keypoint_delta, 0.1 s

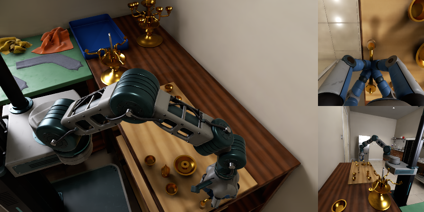R 184 797 351, 0 100 0, 32 -1 95, 2, tips 0 -11 154, 10 0 154, 0 10 154, -9 0 155. Base. Camera 853, -1 72 69, 100 1 0

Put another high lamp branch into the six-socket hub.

R496483506501501505498501496t500523483i463500468m500464469r538500467 B500500500
